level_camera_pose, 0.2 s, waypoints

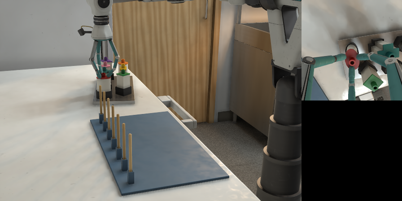R -189 448 1544, 0 100 1, 58 -1 82, 28, tips 0 -22 200, 17 10 199, -17 10 199. Base. Camera 1425, 0 34 94, 100 0 0
R453612636500600501558499582028t500500500i500500500m500500500 B500500500

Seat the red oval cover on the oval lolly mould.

R453607636500600501558499582030t500502500i501500500m498501501
